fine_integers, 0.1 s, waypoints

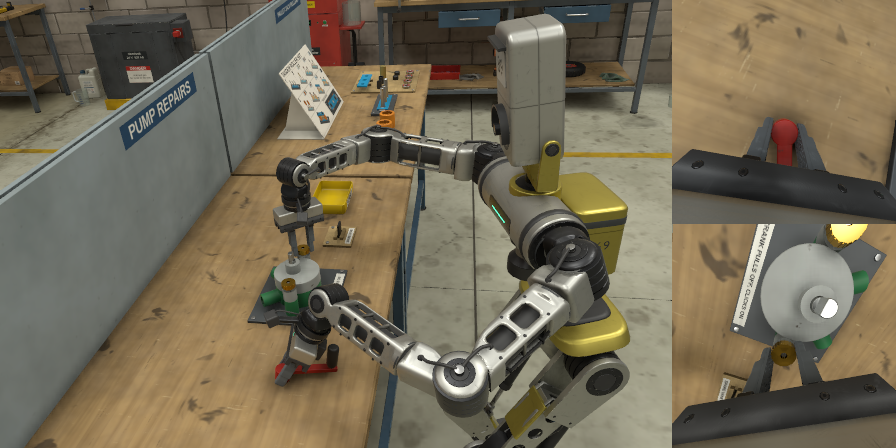R 529 -198 945, 0 0 -100, 95 32 0, 31. L 598 135 866, 52 -5 -85, -15 -99 -3, 31. Base. Camera 517 1006 1725, -5 -86 -51, -99 11 -8
52853,-19848,94502,18299,25508,6,3094,59831,13498,86642,30005,-2466,8542,3075,0,0,0

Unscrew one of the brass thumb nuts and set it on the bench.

52836,-19763,94472,8497,30222,17,0,59784,13545,86700,30017,-2461,8511,2076,4,13,1
